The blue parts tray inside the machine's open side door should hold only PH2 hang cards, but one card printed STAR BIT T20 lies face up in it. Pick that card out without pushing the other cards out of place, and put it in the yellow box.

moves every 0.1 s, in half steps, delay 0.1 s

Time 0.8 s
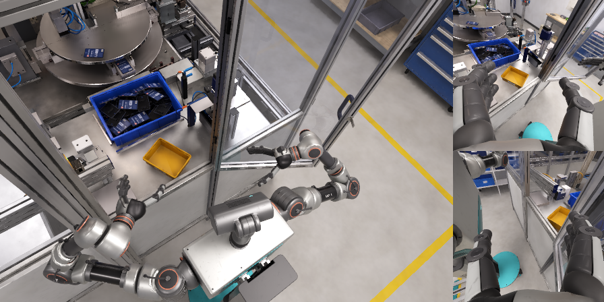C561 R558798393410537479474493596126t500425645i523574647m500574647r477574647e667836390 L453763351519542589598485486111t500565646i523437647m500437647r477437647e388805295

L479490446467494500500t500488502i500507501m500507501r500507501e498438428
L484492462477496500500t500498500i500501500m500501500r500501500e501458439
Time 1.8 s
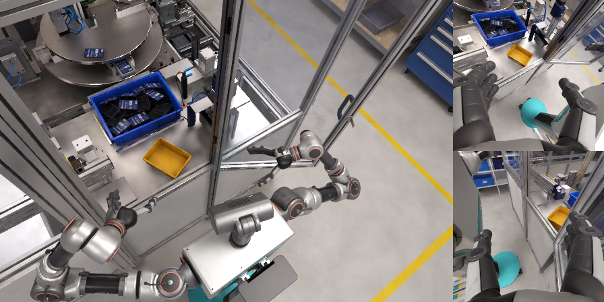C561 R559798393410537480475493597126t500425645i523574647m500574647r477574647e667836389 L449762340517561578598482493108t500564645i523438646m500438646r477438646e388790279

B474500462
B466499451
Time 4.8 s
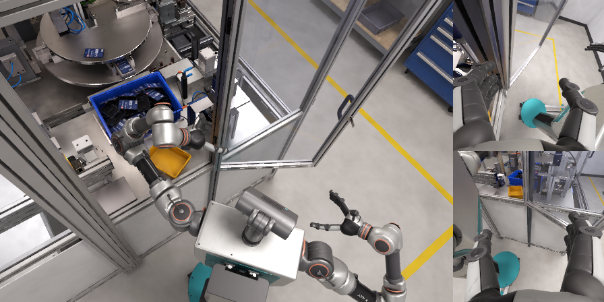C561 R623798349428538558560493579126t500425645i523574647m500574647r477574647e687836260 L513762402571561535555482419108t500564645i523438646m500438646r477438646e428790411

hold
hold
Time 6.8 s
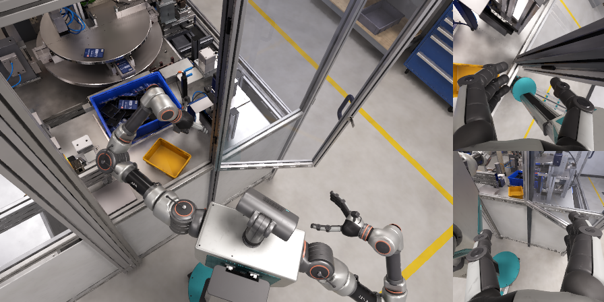C561 R623798348428537558560493580126t500425645i523574647m500574647r477574647e687836260 L493795433548586518584462461072t500548645i523458646m500458646r477458646e413803396

L451550551466446506500t500498499i500501500m500501500r500501500
L450548546466444506500t500499500
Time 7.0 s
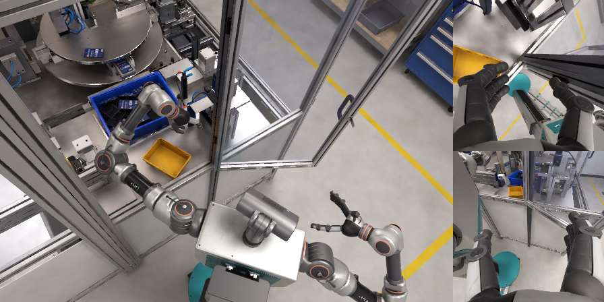C561 R623798348428537558560493580126t500425645i523574647m500574647r477574647e687836260 L487801439543589515590459485069t500545645i523459646m500459646r477459646e412804395

L449544545469442506500t500498500i500499500m500499500r500499500
L449544545470442508500
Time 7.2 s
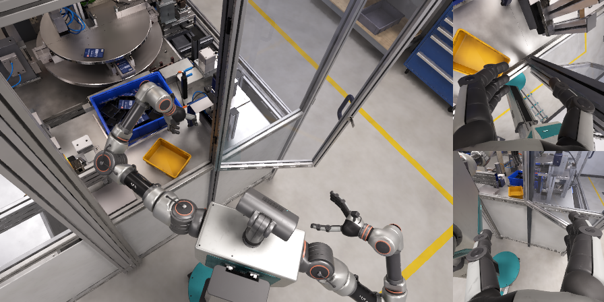C561 R623798348428537558560493580126t500425645i523574647m500574647r477574647e687836260 L481806444538592511591461510069t500545645i523459646m500459646r477459646e411804394

L449544545472442506500
L449542545475442507500
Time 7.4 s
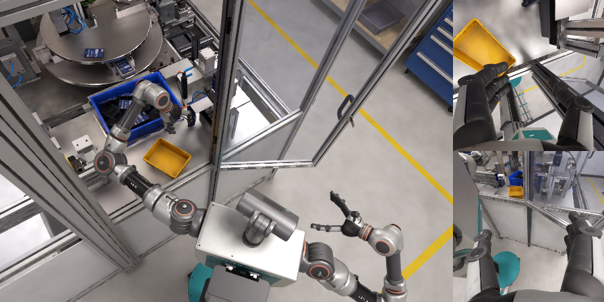C561 R623798348428537558560493580126t500425645i523574647m500574647r477574647e687836260 L476811449534594509587466534068t500544645i523459646m500459646r477459646e411805394

L446542541476442508500
L446542541476440508500
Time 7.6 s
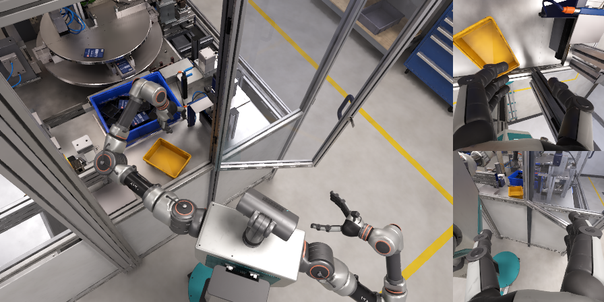C561 R623798348428537558560493580126t500425645i523574647m500574647r477574647e687836260 L470816454530595506578472556068t500544645i523458646m500458646r477458646e411805394

L446542541477440510500
L445540540480440510500
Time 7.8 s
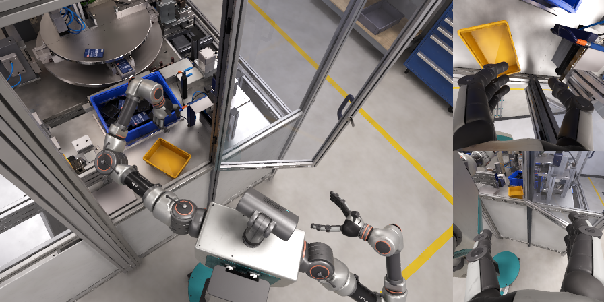C561 R623798348428537558560493580126t500425645i523574647m500574647r477574647e688836260 L463821459526597503563481575068t500544645i523458646m500458646r477458646e412806394

L442540540482438509500
L441542541483438511500
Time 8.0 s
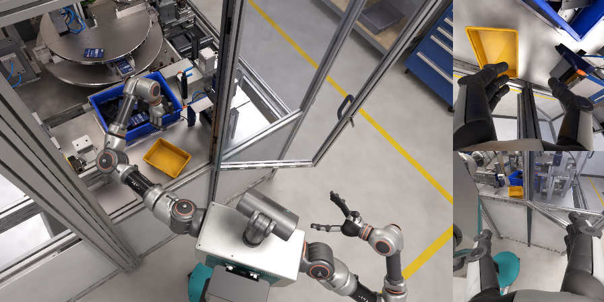C561 R623798348428537558560493580126t500425645i523574647m500574647r477574647e687836260 L457826463522598501545489589068t500544645i523458646m500458646r477458646e412806395

L439542542484438512500
L436542542486438511500
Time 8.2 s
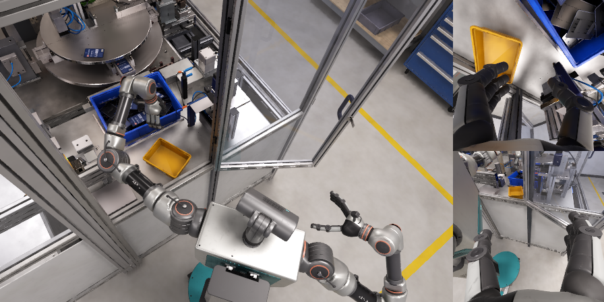C561 R623798348428537558560493580126t500425645i523574647m500574647r477574647e688836260 L450831467518598499522497597068t500544645i523458646m500458646r477458646e413807396

L433544541487438513500
L430546544488440514500
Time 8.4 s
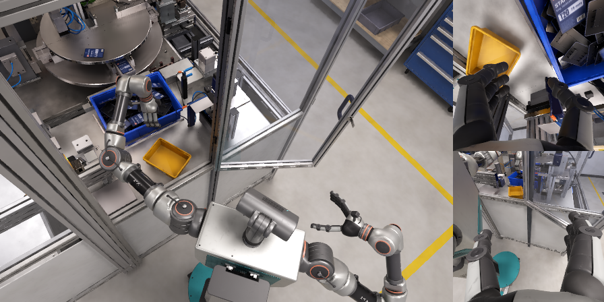C561 R623798348428537558560493580126t500425645i523574647m500574647r477574647e687836260 L442836472515599497498504600068t500544645i523458646m500458646r477458646e415807398

L427548543488440514500
L425550543490440513500
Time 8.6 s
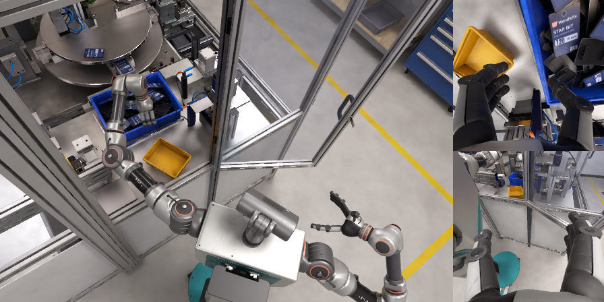C561 R623798348428537558560493580126t500425645i523574647m500574647r477574647e688836260 L434841477511599494475508596068t500544645i523458646m500458646r477458646e417808401

L428548541494450512500
L436544534497464510500
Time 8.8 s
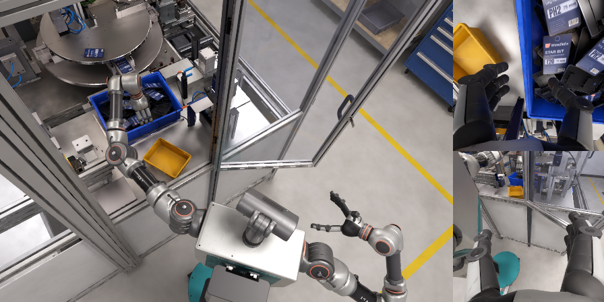C561 R623798348428537558560493580126t500425645i523574647m500574647r477574647e688836260 L426847481509599492454511588068t500544645i523458646m500458646r477458646e420808404

L451534525499480506500
L466524518
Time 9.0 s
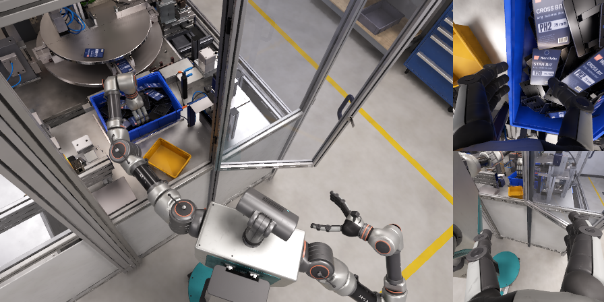C561 R623798348428537558560493580126t500425645i523574647m500574647r477574647e688836260 L419851484508599491444512582068t500544645i523458646m500458646r477458646e423807407

L483512511
hold
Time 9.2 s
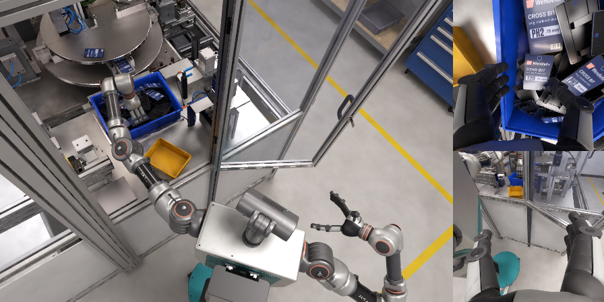C561 R623798348428537558560493580126t500425645i523574647m500574647r477574647e688836260 L416854486507599491443511581068t500544645i523458646m500458646r477458646e425807409

hold
hold
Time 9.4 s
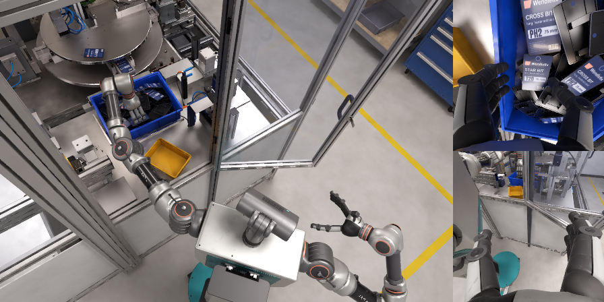C561 R623798348428537558560493580126t500425645i523574647m500574647r477574647e688836260 L416854486507599492443511581068t500544645i523458646m500458646r477458646e426807409

hold
hold
L500500503
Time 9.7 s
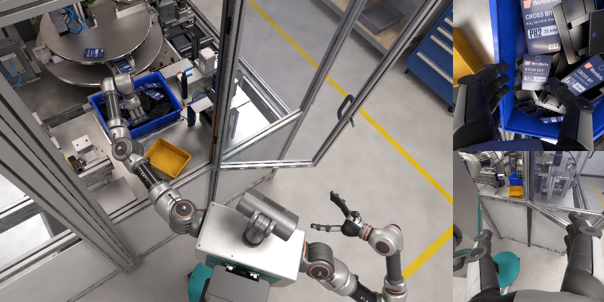C561 R623798348428537558560493580126t500425645i523574647m500574647r477574647e688836260 L416854486507599492443510581068t500544645i523458646m500458646r477458646e425807409

hold
hold
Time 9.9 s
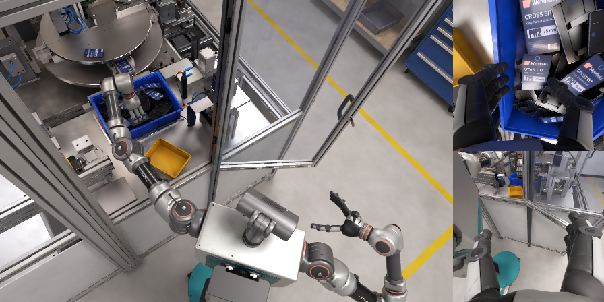C561 R623798348428537558560493580126t500425645i523574647m500574647r477574647e688836260 L416854486507599492443510581068t500544645i523458646m500458646r477458646e426807409

hold
L498508507
L493518510
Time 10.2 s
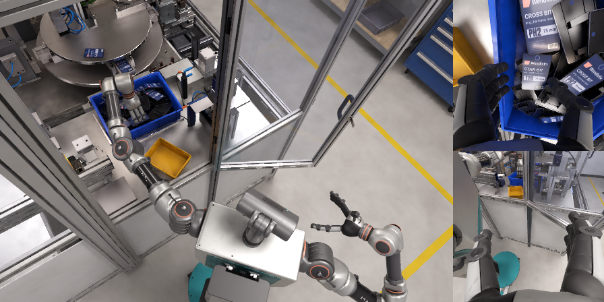C561 R623798348428537558560493580126t500425645i523574647m500574647r477574647e688836260 L416854486507599492443510582068t500544645i523458646m500458646r477458646e426807410

L493526510
L495530506
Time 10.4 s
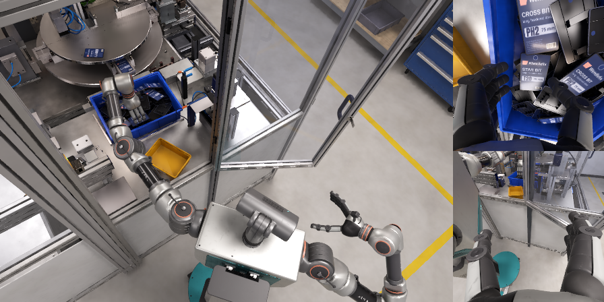C561 R623798348428537558560493580126t500425645i523574647m500574647r477574647e688836260 L415856487507599492443510582068t500544645i523458646m500458646r477458646e428806411

L497530502498500501500
L499528498
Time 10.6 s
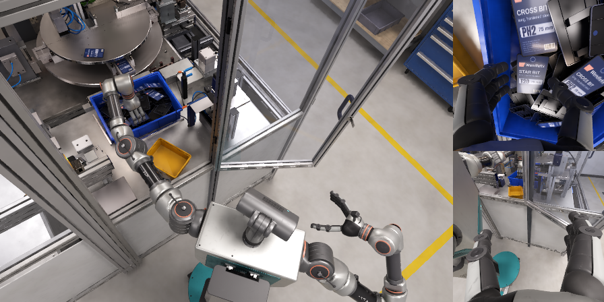C561 R623798348428537558560493580126t500425645i523574647m500574647r477574647e688836260 L415859488507599492443510582068t500544645i523458646m500458646r477458646e429807412

L500524500
L500520500
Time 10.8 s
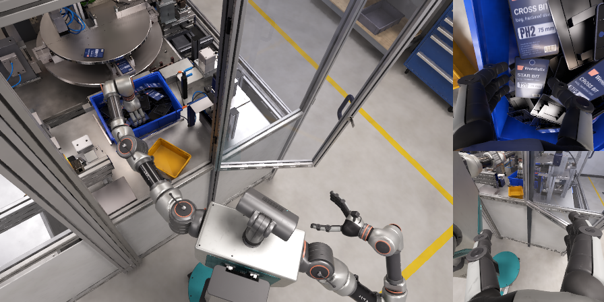C561 R623798348428537558560493580126t500425645i523574647m500574647r477574647e688836260 L414862488506599491443511581068t500544645i523458646m500458646r477458646e429808412

L501518502
L500514503
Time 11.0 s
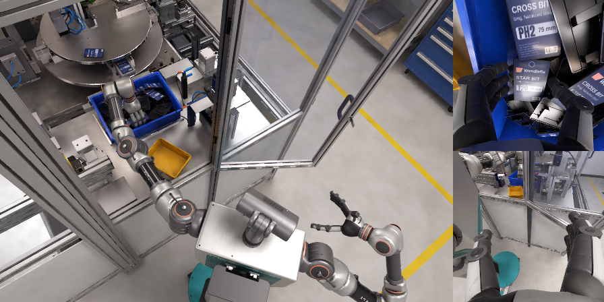C561 R623798348428537558560493580126t500425645i523574647m500574647r477574647e688836260 L414864488506599491443511581068t500544645i523458646m500458646r477458646e430809412

L497512502
L498510501
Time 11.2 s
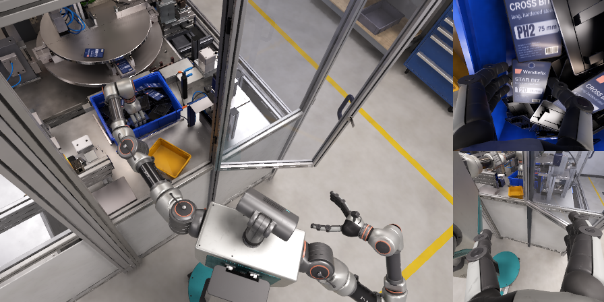C561 R623798348428537558560493580126t500425645i523574647m500574647r477574647e688836260 L414866488506599491443511581067t500543645i523458646m500458646r477458646e430810413

L500508500
L500506500
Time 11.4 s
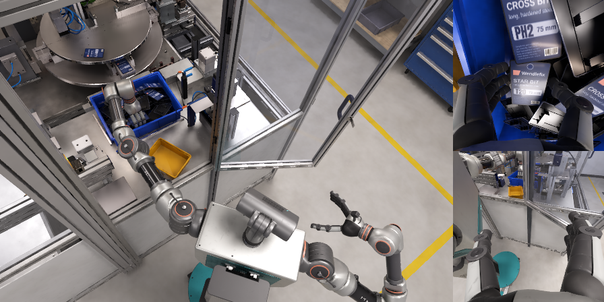C561 R623798348428537558560493580126t500425645i523574647m500574647r477574647e688836260 L414867489506599491443511581067t500543645i523458646m500458646r477458646e430810413

hold
hold
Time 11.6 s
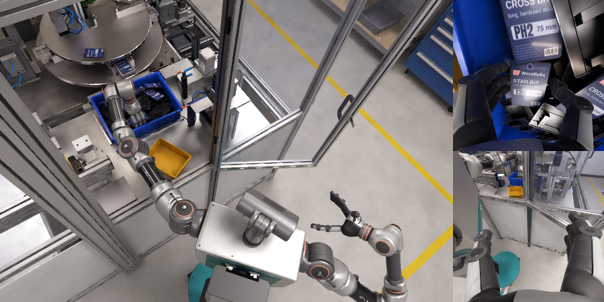C561 R623798348428537558560493580126t500425645i523574647m500574647r477574647e688836260 L414867489506599491443511581067t500543645i523458646m500458646r477458646e430810413

Lt500497500i500503500m500503500r500503500
Lt500495500i500505500m500505500r500505500
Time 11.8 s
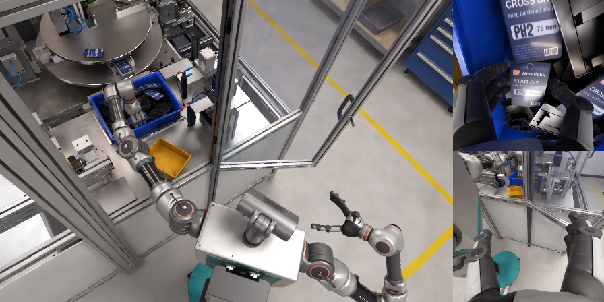C561 R623798348428537558560493580126t500425645i523574647m500574647r477574647e687836260 L414867489506599492443511581067t500543645i523458646m500458646r477458646e430810413

Li500505500r500505500
Lt500499500i500505500m500505500r500505500
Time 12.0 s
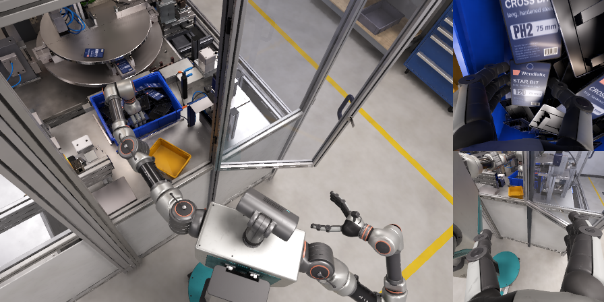C561 R623798348428537558560493580126t500425645i523574647m500574647r477574647e687836260 L414868489506599492443511581065t500542645i523461646m500460646r477461646e430810413

L500504500t500498500i500501500m500500501r500501500
Lt500496500i500501500m500501500r500501500
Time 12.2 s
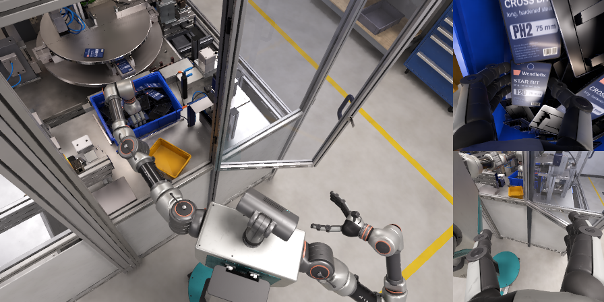C561 R623798348428537558560493580126t500425645i523574647m500574647r477574647e687836260 L414868489506599492443510581062t500542645i523462647m500462646r477462647e430810413

hold
Lt500495500
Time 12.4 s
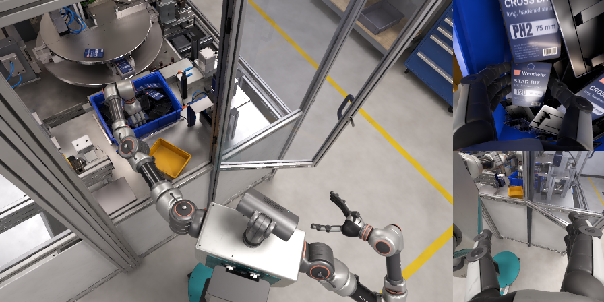C561 R623798347428537558560493580126t500425645i523574647m500574647r477574647e688836260 L414868489506599492443510581062t500542645i523462647m500462647r477462647e431810413

hold
hold
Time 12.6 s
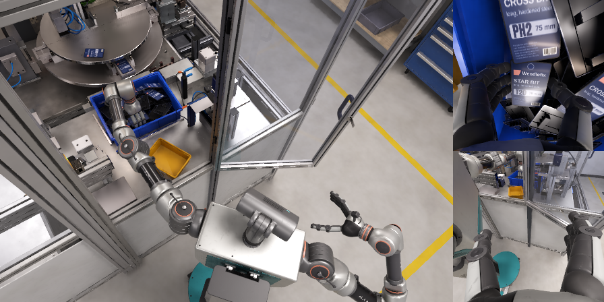C561 R623798348428537558560493580126t500425645i523574647m500574647r477574647e688836260 L414868489506599492443510581062t500541645i523462647m500462646r477462647e430810413

hold
hold
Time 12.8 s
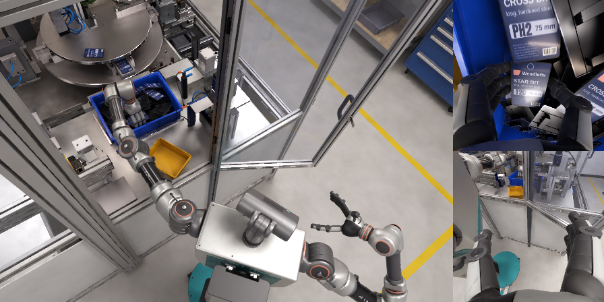C561 R623798348428537558560493580126t500425645i523574647m500574647r477574647e688836260 L414868489506599492443510581062t500541645i523462647m500462646r477462647e430810413

hold
hold
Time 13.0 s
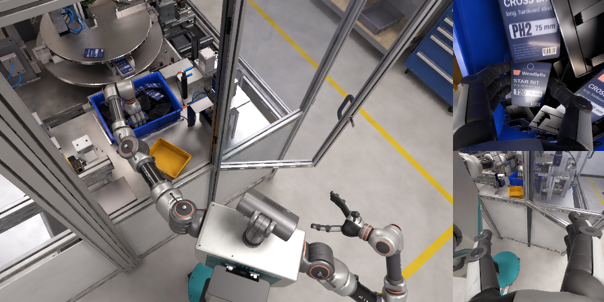C561 R623798348428537558560493580126t500425645i523574647m500574647r477574647e688836260 L414868489506599492443510581062t500541645i523462647m500462646r477462647e430810413

hold
hold
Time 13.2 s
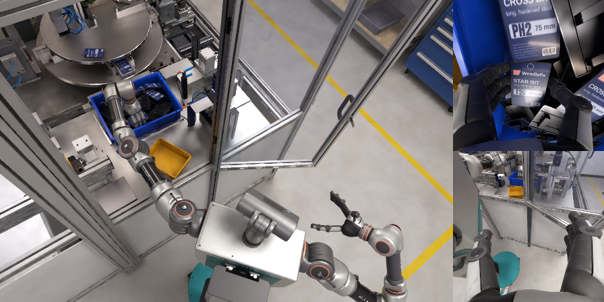C561 R623798348428537558560493580126t500425645i523574647m500574647r477574647e688836260 L414868489506599492443510581062t500541645i523462647m500462646r477462647e430810413

hold
hold
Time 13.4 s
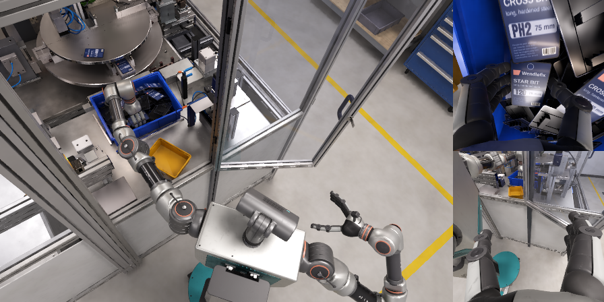C561 R623798348428537558560493580126t500425645i523574647m500574647r477574647e688836260 L414868489506599492443510581062t500541645i523462647m500462646r477462647e430810413

hold
hold
